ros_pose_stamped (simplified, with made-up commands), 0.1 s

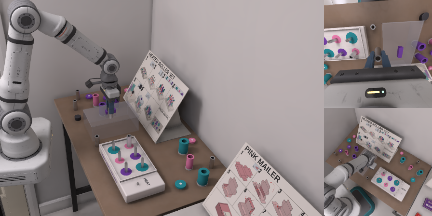R 433 93 172, 0 1 -100, -28 96 1, 19. Base. Camera 350 -1252 1085, 19 81 -56, 98 -19 5
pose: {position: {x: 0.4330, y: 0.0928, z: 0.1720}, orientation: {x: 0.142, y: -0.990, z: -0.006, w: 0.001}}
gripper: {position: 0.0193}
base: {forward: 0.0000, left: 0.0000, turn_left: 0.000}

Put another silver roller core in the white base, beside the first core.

pose: {position: {x: 0.4583, y: 0.0407, z: 0.1667}, orientation: {x: 0.137, y: -0.991, z: -0.002, w: 0.000}}
gripper: {position: 0.0000}
base: {forward: 0.0001, left: 0.0000, turn_left: 0.000}
